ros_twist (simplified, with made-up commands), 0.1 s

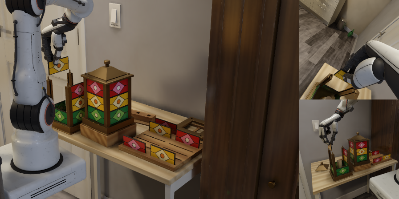R 396 358 283, 0 7 -100, -9 99 7, 0, tips 21 56 176, 33 76 178, 9 77 178, -15 61 79, -31 60 72. Base. Camera -649 -1172 850, 68 63 -38, 69 -73 1

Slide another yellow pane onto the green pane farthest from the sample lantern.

twist: {linear: {x: 0.003, y: 0.001, z: -0.066}, angular: {x: 0.02, y: -0.03, z: -0.09}}
gripper: {position: 0.000}
thumb: {thumb_x: 0.000, thumb_y: 0.000, thumb_z: 0.000}
index: {index_x: 0.000, index_y: 0.000, index_z: 0.000}
middle: {middle_x: 0.000, middle_y: 0.000, middle_z: 0.000}
ring: {ring_x: 0.000, ring_y: 0.000, ring_z: 0.000}
little: {little_x: 0.000, little_y: 0.000, little_z: 0.000}
cmd_vel: {linear: {x: 0.000, y: 0.000}, angular: {z: 0.00}}
